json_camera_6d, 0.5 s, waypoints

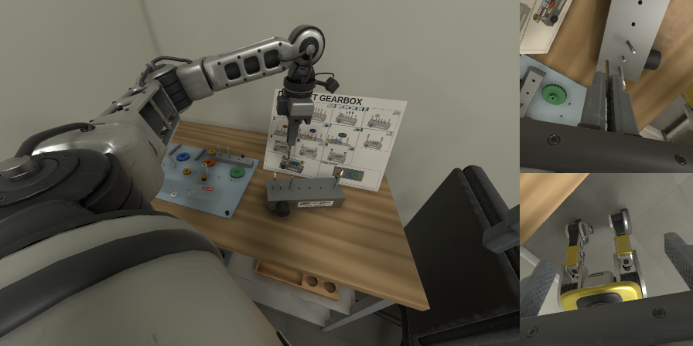R 254 85 120, 0 73 68, 71 48 -52, 110. L 86 -91 474, 0 73 68, 6 68 -73, 4. Base. Head 45 43. Camera 468, 0 -73 -68
{"right": {"position": [0.254, 0.085, 0.120], "rotation": [0.708, -0.481, 0.517, 0.706, 0.483, -0.518], "gripper": 0.110}, "left": {"position": [0.086, -0.091, 0.474], "rotation": [0.998, -0.037, 0.042, 0.056, 0.683, -0.729], "gripper": 0.004}, "base": [0.000, 0.000, 0.000], "head": [0.786, 0.749]}

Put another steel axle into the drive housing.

{"right": {"position": [0.254, 0.085, 0.120], "rotation": [0.708, -0.481, 0.517, 0.706, 0.483, -0.518], "gripper": 0.110}, "left": {"position": [0.127, -0.031, 0.483], "rotation": [0.998, -0.038, 0.040, 0.055, 0.681, -0.731], "gripper": 0.000}, "base": [0.000, 0.000, 0.000], "head": [0.784, 0.749]}
